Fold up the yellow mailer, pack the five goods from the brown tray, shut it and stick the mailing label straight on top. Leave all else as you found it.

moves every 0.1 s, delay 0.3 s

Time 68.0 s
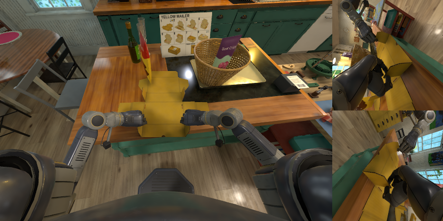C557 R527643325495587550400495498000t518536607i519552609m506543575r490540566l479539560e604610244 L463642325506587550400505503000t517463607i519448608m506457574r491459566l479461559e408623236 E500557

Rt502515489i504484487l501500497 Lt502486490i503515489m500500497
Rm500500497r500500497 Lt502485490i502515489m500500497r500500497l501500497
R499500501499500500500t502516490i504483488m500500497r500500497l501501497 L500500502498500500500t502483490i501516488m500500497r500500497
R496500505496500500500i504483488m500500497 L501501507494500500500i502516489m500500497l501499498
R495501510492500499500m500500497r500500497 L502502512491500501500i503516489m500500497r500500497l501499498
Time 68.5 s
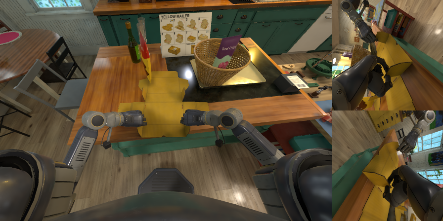C557 R527643325495587550400495498000t518538606i520552608m506543572r490540563l479539557e604610244 L463642325506586550400505503000t518463606i522448608m506457572r490459564l478461558e408623236 E500557

R497502515488500499500m500500497r500501497l500500498 L501502515488500501500m500500497l500500498
R499504518486500500500 L500504518486500500500m500500497r500499497l500500498
R500506520486500499500m500500497r500501497l500500498 L499507519486500500500
R500508519486500499500 L499509518486500500500m500500497r500499497l500499498
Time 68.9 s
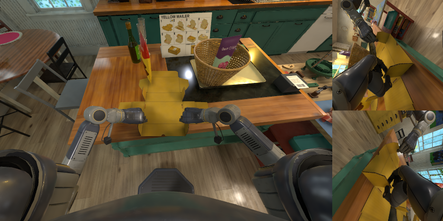C557 R526643328495591542400495498000t518538606i519551608m507543568r490540560l479540554e603610256 L464643329505591541400505502000t517463606i519449607m506457568r490459561l479460555e406622250 E500557

R501510518486501499500m500500497r500501498l500501499 L499512517486500500500
R501512516486501500500 L499514515486500500500
R500513514486500500500 L499515513486500500500m500499499r500499499l500499499
R500514511486499499500m500501499r499501499l500501499 L499516510487501501500
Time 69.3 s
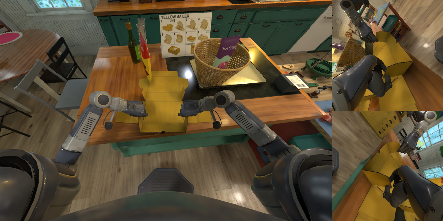C557 R526644335495598521400495499000t518537606i519551608m507543565r490541557l479540552e601605271 L464644336506598520400506501000t517463605i519449607m507457565r490459558l478459553e402616266 E500557

R500515509487500499500 L500517508487501501500
R500515508487500500500 L499517507487500500500
R500516507487500500500 L499518505487500500500
R500517506487500499500e485494521 L499519504487500500500
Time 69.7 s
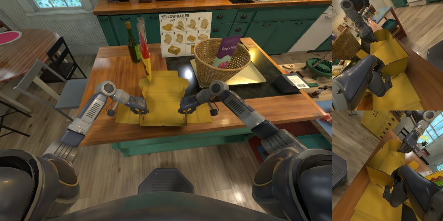C557 R526649340495600502400495500000t518537606i519551608m507544563r490542556l478541552e598603279 L464648340505600502400505501000t518463606i519449607m507456563r490458557l478458551e402612275 E500557

R500519504487500499500e483495520 L500520502488500500500
R500516502491500500500e486498514 L500517501491500500500
R500509499496500500500 L499510499
R501504498
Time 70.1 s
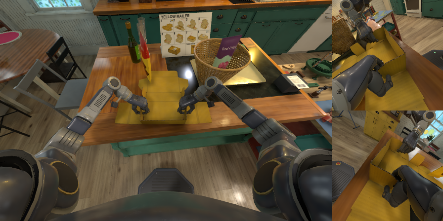C557 R526654343494598481400495502000t520537606i519551608m506545563r490542556l478542551e592601289 L464654343506598480400506500000t520463605i519449607m506456563r490458556l478458551e406608286 E500557

hold
Lt498484491m500499500r500499499
hold
R501500497504500499500 L499501496504500501500
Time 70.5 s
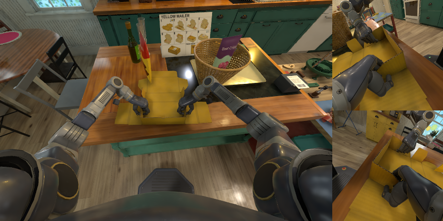C557 R526657343494596471400494502000t521537606i519551608m506545563r490542556l478542551e588600293 L464657343506596472400506499000t521463605i519449608m506456563r490458556l478458551e408607290 E500557

R501493495510500499500 L499495494510500501500
R500487492514500500500 L500488492514500500500
R500484491515500501500 L500486491515500500500i504516488
R501484491515500501500t498514492i503486490m500501500r500501500 L499486490514500500500e490506478
R501485490514500500500t498515491i503486489 L499486489514500500500
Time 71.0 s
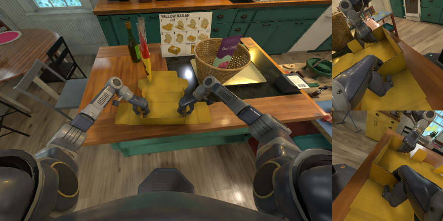C557 R526655342495598480400495501000t521537606i519551608m506544563r490542556l478542551e593601287 L464655342505598480400505500000t521463606i519449608m506455563r490457556l478458551e405609283 E500557

R500489491510500500500 L500489491511500500500
R500495495505500500500t499516490i503485488
R500499499i504484488
Ri503484487
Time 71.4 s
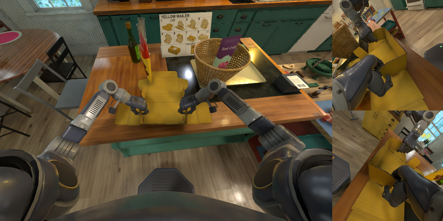C557 R526649340495600502400495500000t519537606i519551608m507545563r490543556l478542551e599603278 L464649340506600502400506501000t519462606i519449608m506455563r490457556l478458551e402613274 E500557

Rt500516489
hold
Lt499484490i504517487
hold
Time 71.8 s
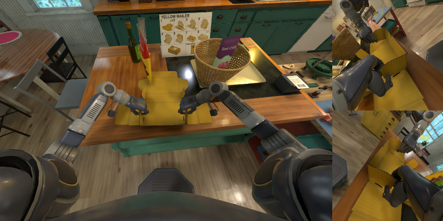C557 R526648339495600505400495500000t518538606i519551608m507545563r490543556l478542551e599603278 L464648339506600504400506501000t519462606i519449608m506455563r490457556l478458551e402613274 E500557

hold
Rt500515491i503485489 Lt499485490i504516487
Rt500507496i501492495 Lt499492496i502508495
Rt500499500i500499500 Lt500501500i500500501
Rt500498500i500501500 Lt500502500i500498500
Rt500497500i500503500 Lt500503500i500497500
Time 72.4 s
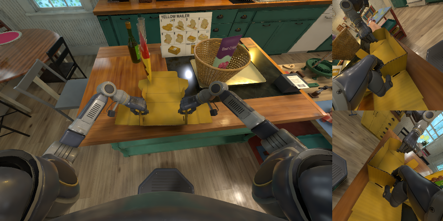C557 R526648339495600505400495500000t518538606i520551608m507545563r490543556l478542551e599603278 L464648339506600504400506501000t519463606i519449608m506455563r490457556l478458551e402613274 E500557

Rt500497500i500504500 Lt500504500i500496500
Rt499492501i498512500m500499503r500498502l500499502 Lt499509500i498489500m500501503r500502502l500501502
Rt498484500i497519499m500498507r500499504l500499503 Lt498514501i497482500m500502507r500501504l501502503
Rt497481504i497521500m500498507r500498507l501497504 L500499499t497516503i497479499m500502507r500503505l501502506
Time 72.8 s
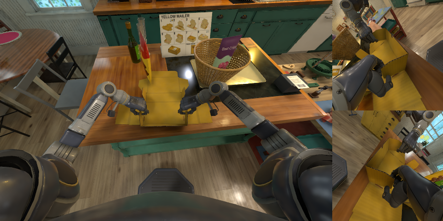C557 R526648339495600504400495500000t519536606i520552608m507545563r490543556l478542551e599603278 L464648339506600504400506501000t519464606i519447608m506455563r490457556l478458551e402613274 E500557

Rt498489501m500499507l501499505 Lt497510501m500501507r500501506l500500504
Rt499495500i499508500m500500505r500500504 Lt497506499m500500505l500500503
Rr500500502l500500503 Lt499502499r500500504l500500502
Rr500500502
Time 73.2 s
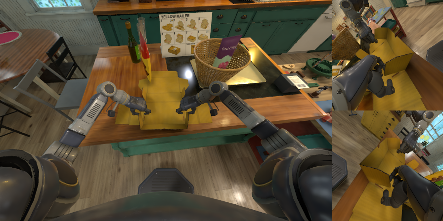C557 R526648339495600504400495500021t517521607i517570608m507543569r490542560l478540554e599603278 L464648339506600504400506501020t517478607i517430608m506457569r490459560l479460554e402613274 E500557

Rm500500501l500500502 Lt501501500m500500501r500500502
Rr500500502 Ll500500501
R500496503r500499501l501500501 L500497503
R500492508r500499501 L500492508
R499489511 L500489511l501501501
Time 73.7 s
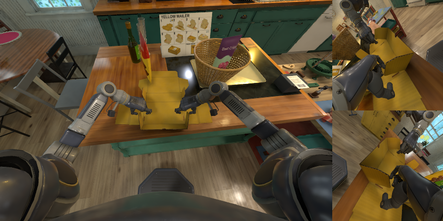C557 R526648339495600504400495500030t516516607i516578608m507543574r490541565l478539559e599603278 L464648339506600504400506501029t516484607i516422608m506457574r490460565l478460558e402613274 E500557

R499488512 L500488512
R502484511e500488514 L498484511
R504478509e503485512 L495477509
R514478508499503500500 L486478507500497500500
